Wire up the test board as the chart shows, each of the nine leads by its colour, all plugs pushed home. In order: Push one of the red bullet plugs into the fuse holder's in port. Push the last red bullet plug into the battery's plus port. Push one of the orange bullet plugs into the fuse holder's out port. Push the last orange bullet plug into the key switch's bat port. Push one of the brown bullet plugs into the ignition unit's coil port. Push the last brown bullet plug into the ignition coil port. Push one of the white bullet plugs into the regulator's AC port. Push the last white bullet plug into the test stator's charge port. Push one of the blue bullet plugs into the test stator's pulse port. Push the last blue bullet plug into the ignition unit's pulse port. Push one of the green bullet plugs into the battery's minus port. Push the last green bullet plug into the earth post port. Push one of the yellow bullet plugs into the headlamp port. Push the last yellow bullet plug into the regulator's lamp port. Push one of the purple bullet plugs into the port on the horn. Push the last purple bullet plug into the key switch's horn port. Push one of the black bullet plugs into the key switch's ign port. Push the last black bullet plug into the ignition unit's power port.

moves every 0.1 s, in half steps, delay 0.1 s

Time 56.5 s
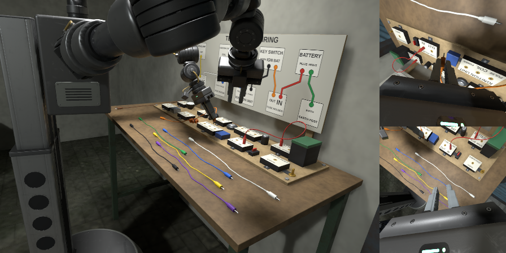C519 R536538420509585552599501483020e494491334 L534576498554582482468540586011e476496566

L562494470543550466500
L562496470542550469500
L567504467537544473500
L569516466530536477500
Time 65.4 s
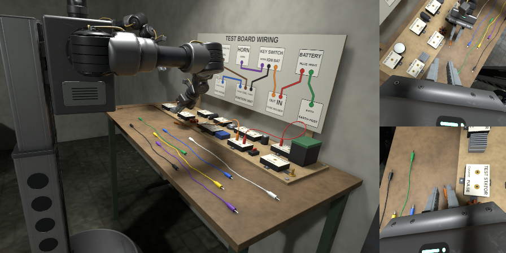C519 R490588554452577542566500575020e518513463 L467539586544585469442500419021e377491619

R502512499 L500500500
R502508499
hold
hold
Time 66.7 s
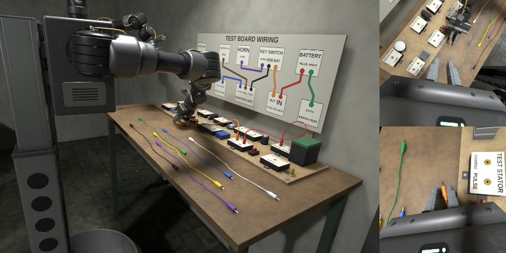C519 R489601554452577543567500575020e516521465 L466539588543585469443500418021e375491619

hold
R500502500
hold
hold
hold
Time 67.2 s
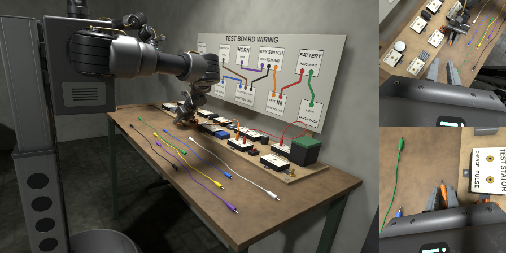C519 R489603554452577543567500574020e516523465 L466539588543585469443500418021e375491619

R499500498500500500480
hold
R500500500
hold
hold
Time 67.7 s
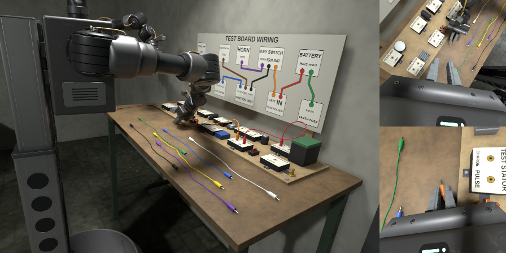C519 R489603554452577543567500574011e516523465 L466539588543585469443500418021e375491619

hold
R500470500
R503438497499498498500
R518410490494496487500
R535402480487492475500
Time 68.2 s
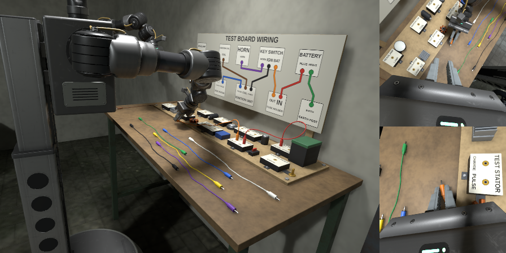C519 R489599554452577543567500574011e517518464 L466539588543585469443500418021e375491619

R568416464478488461500
R595446451472486450500e463382527
R615470442471484445500e455402530
R626484436468484443500
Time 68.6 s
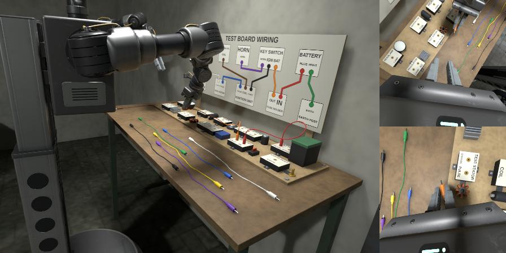C519 R502580547472592529560494580011e514495466 L465539588543585469443500418021e375491619

R629492433468486443500e462466532
R632492434469484441500e475492525
R627494433469484441500e486514522
R627492433467484441500e493526515
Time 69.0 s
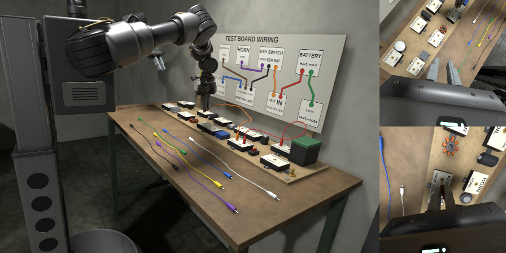C519 R526578535504599510549490587011e507486471 L466539588543585469443500418021e375491619

R625494434468484443500e493522515
R627494433469484441500e498526513
R626492436470484443500e511540501
R623496435471486446500e524558490
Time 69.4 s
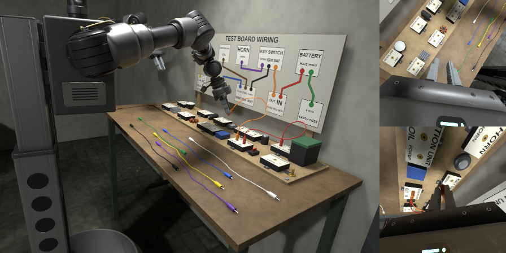C519 R556576521549587490532493594011e506491474 L466539588543585469443500418021e375491619

R612510443479488458500e531562481
R591526452486492471500e529562480
R560540467e522558484
R528546484e513552489
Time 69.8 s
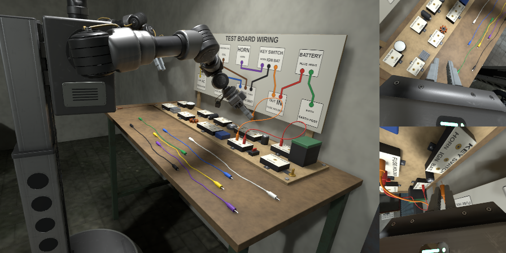C519 R579578509573567483523499597011e511503471 L466539588543585469443500418021e375491619

R507538496e507538496
R500526500e503528497
R500514500e501518497 Le500504500
R501508497e505510496
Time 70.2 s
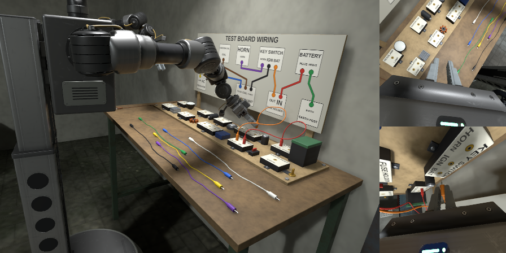C519 R582585507574565483523500597011e513511469 L466539588543585469443500418021e375491619

R502502499e503506497
Re498504501
hold
hold
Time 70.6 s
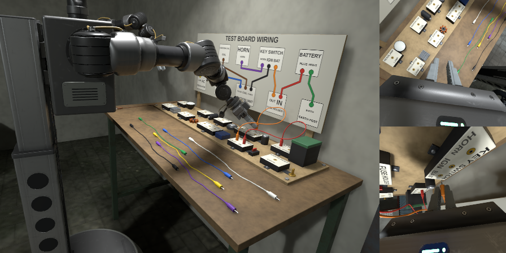C519 R582587507574565483523500597011e513513469 L466539587543585469443500418021e375491619

hold
hold
hold
hold
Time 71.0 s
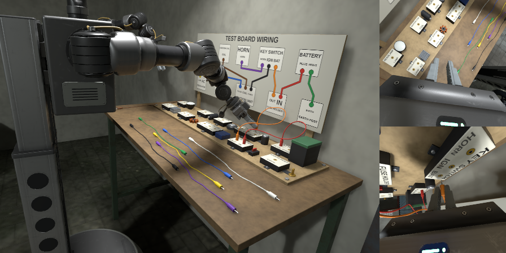C519 R582587507574565483523500597011e513513469 L466539588543585469443500418021e375491619

R500506500499500496500
R498514501496500495500
R498518501496500495500
R500516500
R499520498e502522495
